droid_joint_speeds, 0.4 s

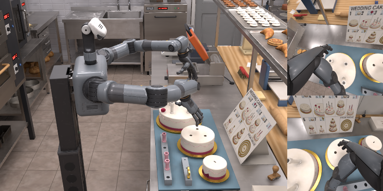R joints 85 54 -88 91 -95 59 -76, 572 -22 207, -15 55 -82, 72 -51 -47, 96, tips 17 -37 106, 32 130 106, 6 131 107, -20 130 104. L joints 68 66 -52 101 86 -89 86, 606 191 329, -31 -45 -84, -74 -45 51, 96, tips 17 37 106, 32 -130 106, 6 -131 107, -21 -131 104. Torso joints 815. Base. Camera 148 -1612 1138, 10 89 -45, 99 -12 -2

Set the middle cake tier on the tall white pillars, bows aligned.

[-0.13, 0.16, 0.04, -0.08, 0.23, 0.07, 0.34, 0.00, 0.000, 0.000, 0.000, 0.000, 0.000, 0.000, 0.000, 0.000, 0.000, 0.000, 0.000, 0.000, 0.09, -0.50, -0.15, -0.31, -0.01, -0.03, 0.66, 0.00, 0.000, 0.000, 0.000, 0.000, 0.000, 0.000, 0.000, 0.000, 0.000, 0.000, 0.000, 0.000, -0.003, 0.000, 0.000, 0.000]
